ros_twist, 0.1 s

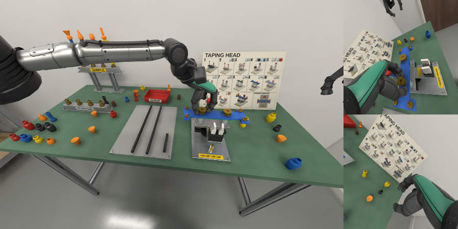R 527 -457 216, -1 0 -100, 99 17 -1, 40, tips 15 19 124, 23 74 126, 7 75 125, -10 41 66, -21 39 60. L 502 -54 148, -2 1 -100, -45 89 2, 30, tips 15 -25 124, 23 -70 125, 6 -70 125, -10 -41 58, -22 -40 53. Base. Head 7 31. Camera 164 11 410, 75 10 -65, 12 -99 -2

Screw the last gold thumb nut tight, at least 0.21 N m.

right_twist: {linear: {x: 0.000, y: 0.000, z: 0.000}, angular: {x: 0.00, y: 0.00, z: 0.00}}
right_gripper: {position: 0.040}
right_thumb: {thumb_x: 0.000, thumb_y: 0.000, thumb_z: 0.000}
right_index: {index_x: 0.000, index_y: 0.000, index_z: 0.000}
right_middle: {middle_x: 0.000, middle_y: 0.000, middle_z: 0.000}
right_ring: {ring_x: 0.000, ring_y: 0.000, ring_z: 0.000}
right_little: {little_x: 0.000, little_y: 0.000, little_z: 0.000}
left_twist: {linear: {x: 0.001, y: -0.005, z: -0.001}, angular: {x: 0.00, y: -0.04, z: 1.73}}
left_gripper: {position: 0.032}
left_thumb: {thumb_x: 0.000, thumb_y: 0.000, thumb_z: 0.000}
left_index: {index_x: -0.001, index_y: -0.004, index_z: 0.010}
left_middle: {middle_x: 0.000, middle_y: 0.000, middle_z: 0.000}
left_ring: {ring_x: 0.000, ring_y: 0.007, ring_z: 0.025}
left_little: {little_x: 0.001, little_y: -0.004, little_z: 0.012}
cmd_vel: {linear: {x: 0.000, y: 0.000}, angular: {z: 0.00}}
head: {pan: 0.00, tilt: 0.00}
